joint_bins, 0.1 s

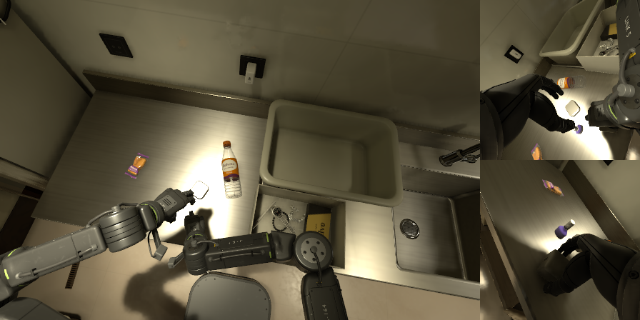R joints 83 -6 -100 101 44 -77 86, 393 189 826, 0 0 -100, 88 47 0, 63, tips 12 2 104, 20 77 105, 5 77 106, -8 34 55, -18 32 50. L joints 130 72 -110 132 92 -63 33, 421 201 1022, 0 0 -100, -87 50 0, 51, tips 12 -7 105, 20 -71 105, 5 -71 105, -8 -34 55, -18 -33 50. Torso joints 631. Base. Camera 333 52 1666, 38 2 -92, 17 -98 5

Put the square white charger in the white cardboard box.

128 128 128 128 128 128 128 164 128 129 128 128 127 128 128 127 128 128 128 128 128 128 128 128 128 128 128 128 128 128 163 128 128 128 128 128 128 128 128 128 128 128 128 128 128 128 128 128 128 128
